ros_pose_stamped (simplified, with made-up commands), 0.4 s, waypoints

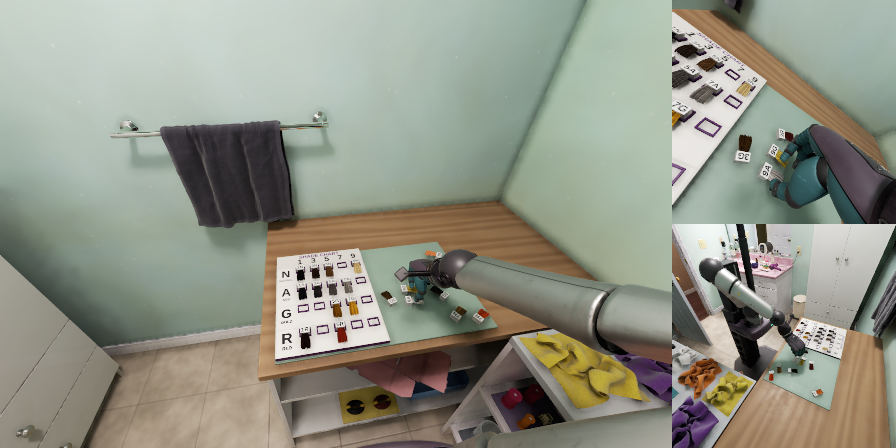R 468 -103 59, 0 0 -100, 100 0 0, 16, tips 16 25 124, 15 69 125, 7 43 74, -10 41 66, -22 39 60. Base. Camera 28 146 639, 79 -6 -61, -7 -100 0
pose: {position: {x: 0.4679, y: -0.1026, z: 0.0592}, orientation: {x: -0.709, y: -0.706, z: 0.000, w: 0.002}}
gripper: {position: 0.0157}
thumb: {thumb_x: 0.0155, thumb_y: 0.0252, thumb_z: 0.1245}
index: {index_x: 0.0153, index_y: 0.0685, index_z: 0.1249}
middle: {middle_x: 0.0067, middle_y: 0.0433, middle_z: 0.0739}
ring: {ring_x: -0.0097, ring_y: 0.0407, ring_z: 0.0662}
little: {little_x: -0.0217, little_y: 0.0390, little_z: 0.0599}
base: {forward: 0.0000, left: 0.0000, turn_left: 0.000}

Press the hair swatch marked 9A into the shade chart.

pose: {position: {x: 0.4674, y: -0.1024, z: 0.0520}, orientation: {x: -0.710, y: -0.705, z: 0.000, w: 0.002}}
gripper: {position: 0.0156}
thumb: {thumb_x: 0.0156, thumb_y: 0.0252, thumb_z: 0.1245}
index: {index_x: 0.0152, index_y: 0.0676, index_z: 0.1249}
middle: {middle_x: 0.0066, middle_y: 0.0432, middle_z: 0.0739}
little: {little_x: -0.0215, little_y: 0.0390, little_z: 0.0600}
